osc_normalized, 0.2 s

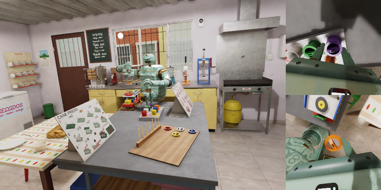R 427 -28 1117, -1 0 -100, 90 -44 -1, 53. L 578 436 944, 1 5 -100, -100 -7 -1, 54. Base. Camera 1801 1632 1413, -67 -71 -21, -71 70 -7

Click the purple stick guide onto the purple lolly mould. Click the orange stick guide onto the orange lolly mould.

[0.000, 0.000, 0.000, 0.000, 0.000, 0.000, 0.23, -0.003, -0.007, -0.068, -0.075, -0.004, -0.002, 0.24, 0.000, 0.000, 0.000]
